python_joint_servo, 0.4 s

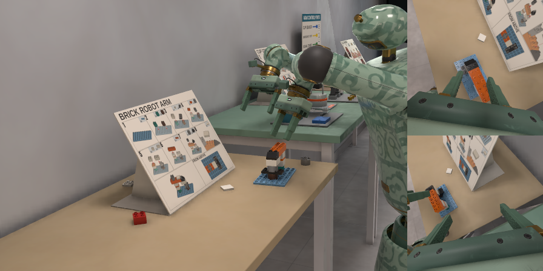R joints 121 70 -81 125 -106 82 -11, 534 -225 942, 41 40 -82, 70 -71 0, 109. L joints 133 1 -96 108 -136 123 91, 486 -15 897, 46 25 -85, 49 -87 1, 54. Torso joints 133. Base. Camera 708 1354 1230, 1 -97 -23, -100 0 -5
right.servo_j([2.108, 1.224, -1.407, 2.175, -1.856, 1.437, -0.193])
right.gripper.move(0.109)
left.servo_j([2.315, 0.011, -1.680, 1.881, -2.368, 2.152, 1.593])
left.gripper.move(0.054)
torso.move(0.133)
base.move(0.000, 0.000, 0.000)

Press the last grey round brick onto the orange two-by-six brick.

left.servo_j([2.311, 0.048, -1.639, 2.058, -2.410, 1.976, 1.437])
